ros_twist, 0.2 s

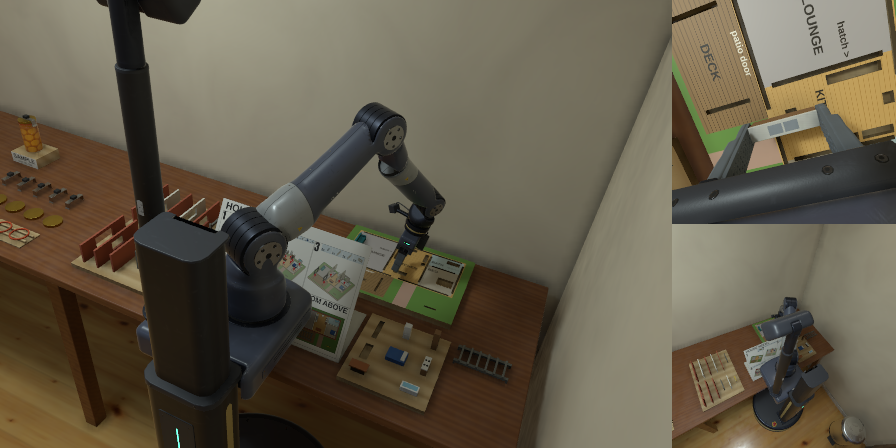R 529 -204 58, -1 21 -98, 100 2 -1, 69. Base. Camera -732 -497 1062, 76 30 -57, 42 -90 8

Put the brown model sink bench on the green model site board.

twist: {linear: {x: 0.220, y: 0.072, z: -0.004}, angular: {x: 0.00, y: 0.00, z: 0.00}}
gripper: {position: 0.060}
cmd_vel: {linear: {x: 0.000, y: 0.000}, angular: {z: 0.00}}
